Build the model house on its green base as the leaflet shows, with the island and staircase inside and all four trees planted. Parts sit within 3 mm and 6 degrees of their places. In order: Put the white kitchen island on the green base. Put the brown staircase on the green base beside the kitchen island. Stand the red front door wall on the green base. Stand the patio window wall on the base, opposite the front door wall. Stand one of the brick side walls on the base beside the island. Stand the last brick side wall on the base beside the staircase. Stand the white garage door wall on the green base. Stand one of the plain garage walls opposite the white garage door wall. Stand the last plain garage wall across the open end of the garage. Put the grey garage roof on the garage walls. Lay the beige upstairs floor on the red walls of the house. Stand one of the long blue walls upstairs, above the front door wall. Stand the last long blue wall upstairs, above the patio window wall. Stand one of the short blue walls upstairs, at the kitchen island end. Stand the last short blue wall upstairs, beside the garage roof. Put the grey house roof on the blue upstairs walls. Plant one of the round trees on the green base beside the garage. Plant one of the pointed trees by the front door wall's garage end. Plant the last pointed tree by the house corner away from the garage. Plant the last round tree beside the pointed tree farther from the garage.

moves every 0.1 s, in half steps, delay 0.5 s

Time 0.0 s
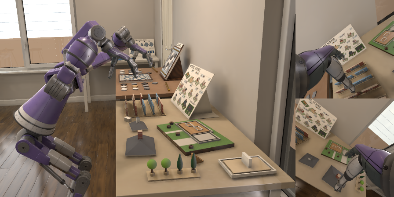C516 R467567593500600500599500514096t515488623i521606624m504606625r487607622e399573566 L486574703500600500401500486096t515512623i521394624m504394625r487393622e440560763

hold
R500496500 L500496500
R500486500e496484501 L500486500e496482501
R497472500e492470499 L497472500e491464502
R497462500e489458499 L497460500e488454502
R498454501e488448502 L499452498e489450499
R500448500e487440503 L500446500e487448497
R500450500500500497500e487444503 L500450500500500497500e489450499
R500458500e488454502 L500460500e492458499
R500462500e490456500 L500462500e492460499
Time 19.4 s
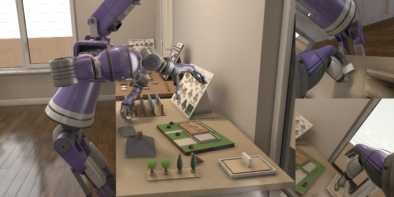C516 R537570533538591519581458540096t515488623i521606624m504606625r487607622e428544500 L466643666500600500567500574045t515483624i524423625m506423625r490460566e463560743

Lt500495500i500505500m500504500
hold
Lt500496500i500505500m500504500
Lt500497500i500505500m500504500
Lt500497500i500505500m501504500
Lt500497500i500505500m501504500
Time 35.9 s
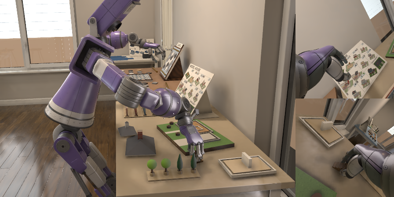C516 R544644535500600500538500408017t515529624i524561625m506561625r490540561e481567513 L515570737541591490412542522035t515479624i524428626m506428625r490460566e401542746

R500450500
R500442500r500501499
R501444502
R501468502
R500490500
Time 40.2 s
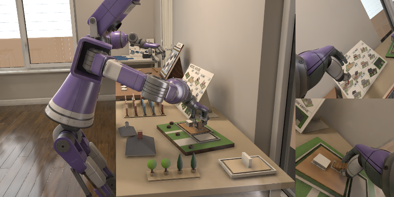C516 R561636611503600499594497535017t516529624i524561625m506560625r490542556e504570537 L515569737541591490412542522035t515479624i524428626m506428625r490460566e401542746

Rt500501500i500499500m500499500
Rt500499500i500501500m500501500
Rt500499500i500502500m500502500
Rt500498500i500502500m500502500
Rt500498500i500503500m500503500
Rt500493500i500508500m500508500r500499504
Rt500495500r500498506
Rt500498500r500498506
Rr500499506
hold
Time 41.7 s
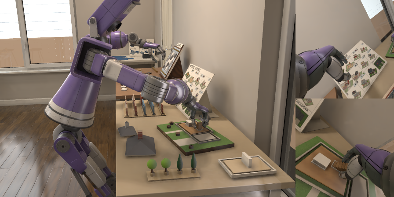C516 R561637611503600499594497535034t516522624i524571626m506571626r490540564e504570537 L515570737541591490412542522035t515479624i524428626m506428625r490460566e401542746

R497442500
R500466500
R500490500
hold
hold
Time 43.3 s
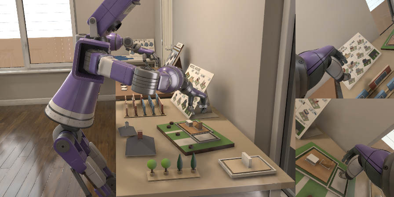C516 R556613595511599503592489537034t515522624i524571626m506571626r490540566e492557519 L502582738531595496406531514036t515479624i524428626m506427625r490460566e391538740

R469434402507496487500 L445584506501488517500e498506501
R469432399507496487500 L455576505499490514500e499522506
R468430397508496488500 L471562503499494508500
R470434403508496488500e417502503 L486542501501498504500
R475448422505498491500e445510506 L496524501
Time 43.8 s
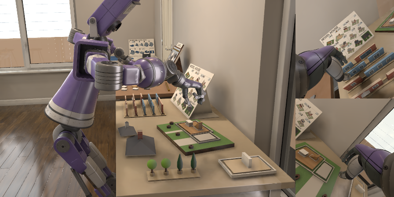C516 R547594568524597509589475539034t515522624i524571626m506571626r490540566e460549502 L480606740511599500401511498036t515479624i524428626m506427625r490460566e384530734

R483462444502498493500e467512504 L500508500
R491482474e486510501
R498494491502500499500e496500501
hold
hold
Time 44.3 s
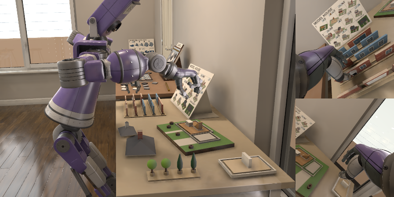C516 R539575541535592517583461540034t515522624i524571626m506571626r490540566e433546499 L470624741501600500400501490036t515479624i524428626m506427625r490460566e384534735

R500498500
hold
L500502500
L502512499
L503522497
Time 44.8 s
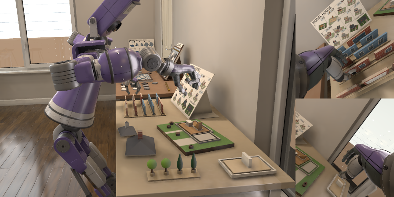C516 R537570533538590519581457540034t515522624i524571626m506571626r490540566e428547500 L470625741500600500400500490036t515479624i524428626m506427625r490460566e384535735

L503534500
L500540500
L500532500
L500522500
L500510500
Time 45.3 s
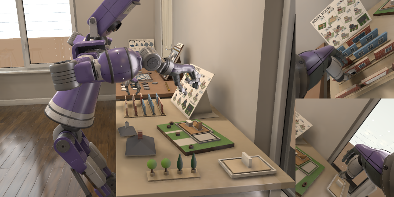C516 R537570533538591519581458540034t515522624i524571626m506571626r490540566e428547500 L470627740500600500401500490036t515479624i524428626m506427625r490460566e384537736

L500504500
hold
Lt500498500i500504500m500503500
Lt500495500i500506500m500505500
Li500506500m500505500
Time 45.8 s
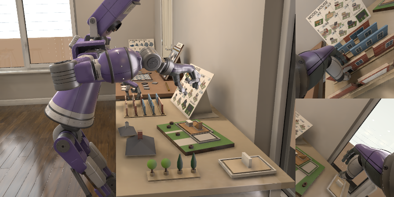C516 R537570533538591519581458540034t515522624i524571626m506571626r490540566e428547500 L470635740501600500400501490036t515479624i524428626m506427625r490460566e385543737

Lt500496500i500506500m500505500
Lt500497500i500506500m500505500
Lt500497500i500506500m500505500
Lt500496500i500506500m500505500
Lt500496500i500507500m500505500
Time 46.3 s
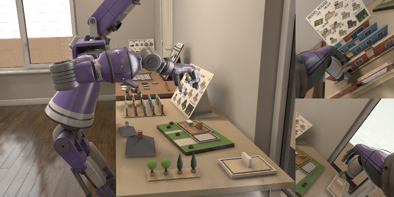C516 R537570533538591519581458540034t515522624i524571626m506571626r490540566e428547500 L470635740500600500400500490029t515476624i524432626m506431626r490460566e386543737

Lt500496500i500507499m500505499
Lt500501500i500501499m500506500
Lm500505500
Lt500496499i499503499m501500500
Lt501483496i498509498m500503497r500500499
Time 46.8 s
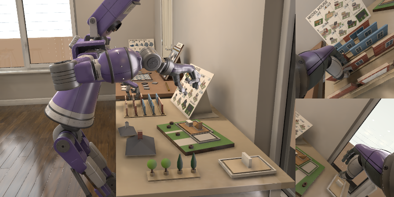C516 R537570533538591519581458540034t515522624i524571626m506571626r490540566e428547500 L470635740500600500400500490016t515471624i524441626m506438626r490460566e386543737

Lt502472490i497514495m499509494r500500497
Lt504466486i496518492m499514492
L500498500i496519492r500500497
L500490500m499514493r500500497
L500480500
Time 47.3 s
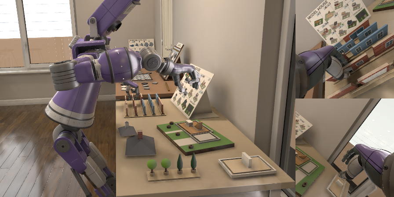C516 R537570533538591519581458540034t515522624i524571626m506571626r490540566e428547500 L470635740500600500401500490013t515471625i524443626m507442625r490460566e385543737

L500456500r500500497
L499432498e490448485
L499422498t504469487i499520491r500499497e489444480
L500428500e492446481
L502456499
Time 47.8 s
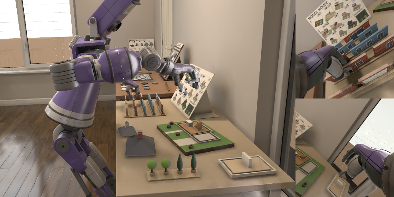C516 R537570533538591519581458540034t515522624i524571626m506571626r490540566e428547500 L470633740501600500401501490011t515469624i521443626m506443625r490459561e385541737

Li495517492m499515492r500499499
hold
hold
Lt506467486i493515493r499499499
hold
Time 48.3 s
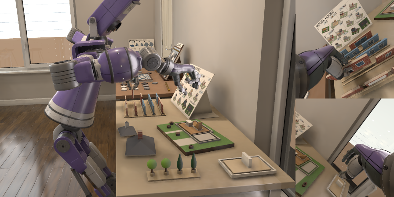C516 R537570533538591519581457539034t515522624i524571626m506571626r490540566e428547500 L470616740500600501401500490011t515469624i526445626m506442625r490459557e383529733

hold
L524488491500498500500t507468486i495518492
L552478478
L579476464500496500500
L599478453500496500500
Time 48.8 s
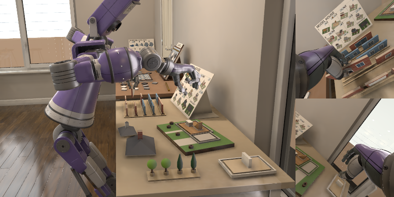C516 R537570533538591519581458540034t515522624i524571626m506571626r490540566e428547500 L470615740500600500400500490011t513469624i525444625m505443625r489457556e383528733

L605482448500496500500
L608484443500494500500t508466486
L605486443500494500500
L604486438500494500500i491517492
L602488435500494500500
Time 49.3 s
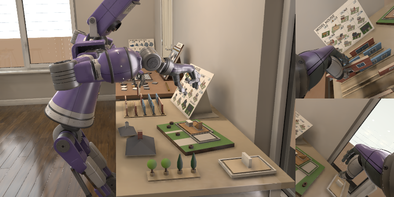C516 R537570533538591519581458540034t515522624i524571626m506571626r490540566e428547500 L483611734500600500401500488010t514470624i529447625m505443625r489457556e388533738

L598488433502494499500
L595490430502494499500t503467486i503519492m501509495
L595490423500494500500e634524478
L589492420500494500500t498468486i504520491m500507496e629518465
L586492415502494499500e624514453
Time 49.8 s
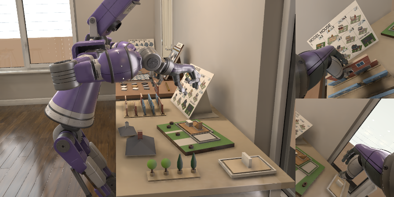C516 R537570533538591518581458540034t515522624i524571626m506571626r490540566e428547500 L515607717499600500402499482010t518470625i516444625m505446623r489457556e426548751

L576494410500492500500t496468486m500508496e617512444
L570496405500492500500e609512435
L560496400500492497500t496469486i503522490e600510426
L553498390500492497500e594510416
L539502386500492500500t496469486i501521490e585508411
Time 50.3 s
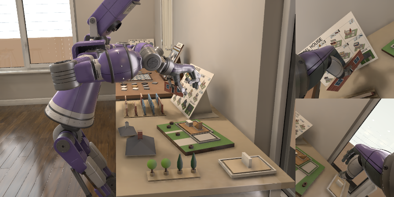C516 R537569533538591518581458540034t515522624i524571626m506571626r490540566e428547500 L538605698499600500403499477009t521469624i516443626m505446623r489457556e456553747

L523504386500492500500i496517492m499513493e574508407
L506508384500490500500t504468487i496515494m499515493e562510408
L493512380500490500500e554512405
L479516383499492498500t508469488m498516492e544514405
L468520387499492498500e532518407
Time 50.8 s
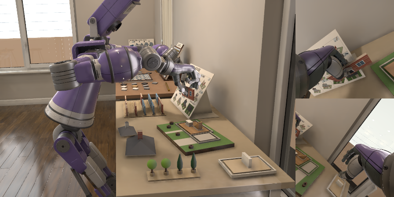C516 R537570533538591518581458540034t515522624i524571626m506571626r490540566e428547500 L555604671499600500405499469011t514470624i525445625m507442625r489457556e485556728

L456530392500492500500t509469487i498516492m497517491e524524409
L449536399500494500500e515528411
L452544418500494500500e508532427
L458548436e500532440
L474548462500498500500t509468487i497515493e495530463
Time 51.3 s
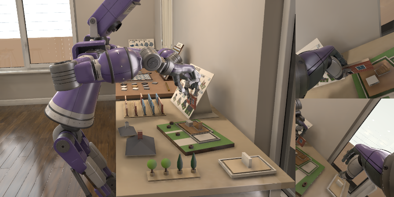C516 R537570533538591519582458540034t515522624i524571626m506571626r490540566e428547500 L554607639499600499408499461010t510469624i522445626m508441625r489457556e502559702

L486540480e495522478
L495524494
hold
hold
hold
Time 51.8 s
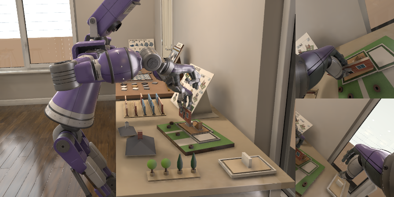C516 R537569533538591519581457539034t515522624i524571626m506571626r490540566e428547500 L542620616499600500410499456010t512469624i523446625m508442625r489457556e505569679

hold
L500498500503496497500
L500500500505496493500t508467487
L499508498503498495500
L499518498
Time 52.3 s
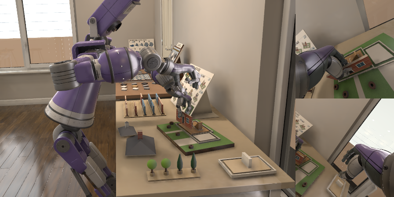C516 R537570533538591519581458540034t515522624i524571626m506571626r490540566e428547500 L541623615499600499410499456011t514470624i524445625m508443625r489457556e505570678

L500524500
L500524500
L500520500
L500514500
L500508503
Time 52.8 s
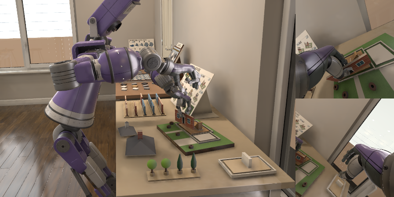C516 R537570533538591519581458540034t515522624i524571626m506571626r490540566e428547500 L541624615502600502411503454011t516470625i524444626m508444625r489457556e505571677

L498502504t504467486i496518493
L497502505
L499504506
L500508503503500500500
L500510500504500502500
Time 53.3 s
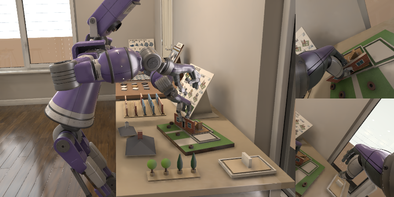C516 R537570533538591519581458540034t515522624i524571626m506571626r490540566e428547500 L541629615502600502411503454011t517470625i524444626m508444624r489457556e504574676

L500512500504498502500t503467486i497518492m497513493
L502514499504498502500
L500514497504500502500
L500514497i496517492m500510495
L502514499
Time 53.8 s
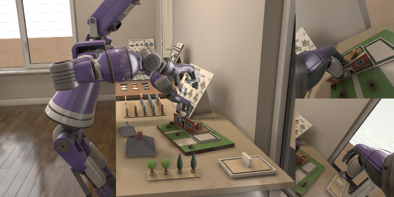C516 R537570533538591519581457540034t515522624i524571626m506571626r490540566e428547500 L541629615502600503411503454011t517470625i523444626m508444624r489457556e504574676

hold
hold
hold
hold
L500496500
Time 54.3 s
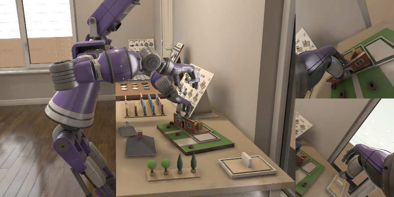C516 R537570533538591519581458540034t515522624i524571626m506571626r490540566e428547500 L541630615501600505412504453010t516470625i524444626m504444624r489457556e504574675

L500480500e506484501
L502464499
L500460500t502467486i496518492m501510496
L500476500497500500500
L500492500494500499500
L500500500496500498500i495516492m499513493
hold
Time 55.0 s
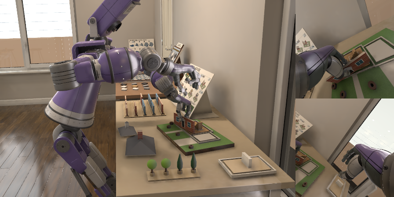C516 R537570533538591519581458540034t515522624i524571626m506571626r490540566e428547500 L541627615501600505412503454011t516470625i524444626m504444624r489457556e505571675

hold
hold
hold
L500496490510504500500
L498494481517508499500
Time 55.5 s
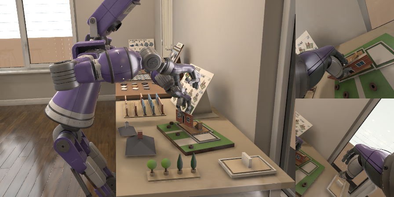C516 R537570533538591519581458540034t515522624i524571626m506571626r490540566e428547500 L541623615502600503412503453011t514470625i526445625m506442626r489457556e505570676

L499504486512506498500
L499518496t505467486i495517493m500512494
L498524501
L498524501
L500520500t505468486i496519491
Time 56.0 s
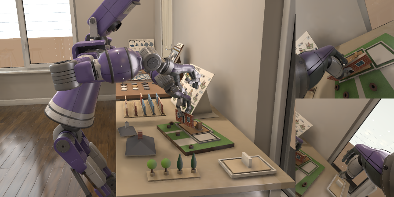C516 R537570533538591519581458540034t515522624i524571626m506571626r490540566e428547500 L541622614502600507411505456011t514470625i525445625m505443625r489457556e505569672

L500516500
hold
R500500500 L499504506t504469487i499522490
L499500506
L498500504
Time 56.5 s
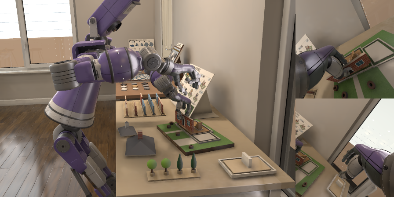C516 R537570533538591519581458540034t515522624i524571626m506571626r490540566e428547500 L541627613503599510410507457011t515469624i523444626m505443625r489457556e504572671

L498504501503500500500
L500508497504500502500t502469487i499522490m501510495
L502508496504500502500e497512490
Le494516492
L500506497503500500500t502468487i494517493m499512494
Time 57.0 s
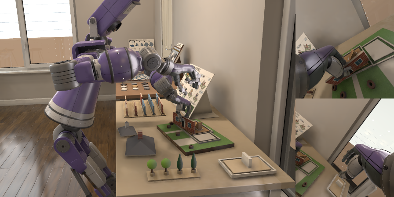C516 R537570533538591519581458540034t515522624i524571626m506571626r490540566e428547500 L541629613503599510410507457010t516469624i520443626m504444625r489457556e504573672

L500508497503500500500
hold
hold
Lt506469487i496518492m500514494
hold
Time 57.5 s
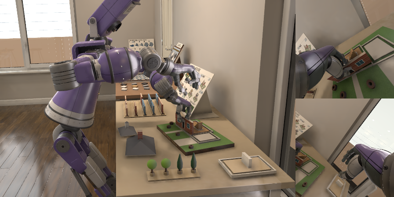C516 R537570533538591519581458540034t515522624i524571626m506571626r490540566e428547500 L541629613502599513410508457011t515470624i527445625m506443625r489457556e503574670

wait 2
Lt505476492i497514494m500511495
Lt502492498i499505498m500504498
Lt500501500i500499500m500499500
Lt500501500i500498500
L500502500t500501500i500498500m500498500
Lt500501500i500498500m500498500
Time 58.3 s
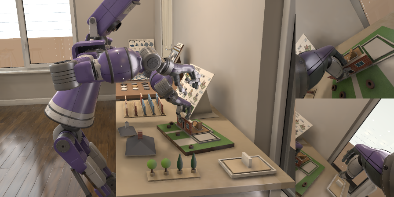C516 R537570533538591519581458540034t515522624i524571626m506571626r490540566e428547500 L541630613502599514410508458011t513469624i524445626m506442626r489457556e503575669

Lt500503499i500496500m499496500
Li500497500
Lt501500500i500495500m500498500r500502504
Lt502497501r501503506
Lt502498501i500496500m501498500r501503507
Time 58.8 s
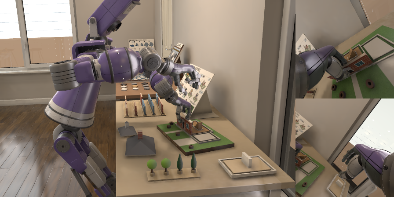C516 R537570533538591519581458540034t515522624i524571626m506571626r490540566e428547500 L541630613502599514410508457016t513472625i524442626m506440626r489457556e503575669

Lr500501506
L500498500r500500504
L500486500
L500472500r500500501
L500450500r500500501
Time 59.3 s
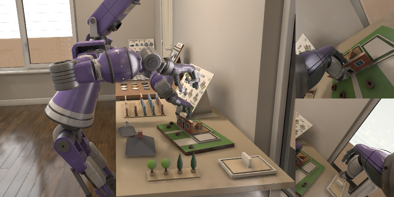C516 R537570533538591519581458540034t515522624i524571626m506571626r490540566e428547500 L541630613502599514410508457021t514473625i524436626m506436626r490459560e503575669

L500436500
L500452500
L498480501
L501494502
hold
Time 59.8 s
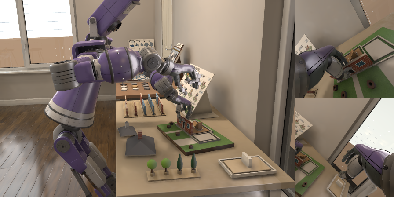C516 R537570533538591519581458540034t515522624i524571626m506571626r490540566e428547500 L541627613502599514410508457023t515472625i524435626m506435626r490460565e504574669

hold
hold
L504508505488506507500t500504500i500496500m500496500
L509516511476512512500t500507500i500493500m500493500e499508552
L511520514472514513500
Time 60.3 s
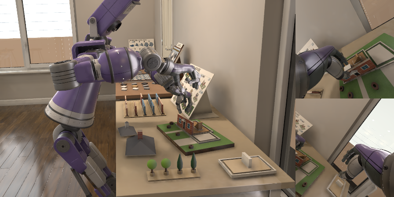C516 R537570533538591519581458540034t515522624i524571626m506571626r490540566e428547500 L541617613502599514410508457023t515472625i524435626m506435626r490460566e505569670

L512520511474512513500
L504524505484508508500
L500530500
L497534497
L497532497
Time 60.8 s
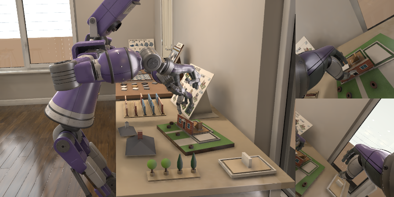C516 R537570533538591519581458540034t515522624i524571626m506571626r490540566e428547500 L542619614497600503407498462032t515477625i524430626m506430626r490460566e505570676

L499526498
L497520500
hold
L500504500
hold
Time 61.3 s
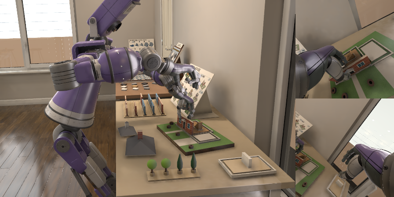C516 R537570533538591519581457540034t515522624i524571626m506571626r490540566e428547500 L543627614492599493406490467036t514479625i524428626m506428626r490460566e503575683

Lt501492500i500507500m500507500
Li500512500m500512500
Li500507499m500506499
Lt500494499i500506499m500506499
Lt499495500
Lt500495498i500503499m500503499
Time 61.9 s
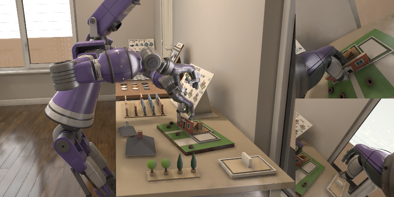C516 R537570533538591519581458540034t515522624i524571626m506571626r490540566e428547500 L542631614492599493406491467036t514479625i524428626m506428626r490460566e502578682

Lt501488496i499507498m500506497r500500497
Lt502485495i499508498m500507497
Lr500500497
Lr500500497
Lt501487496
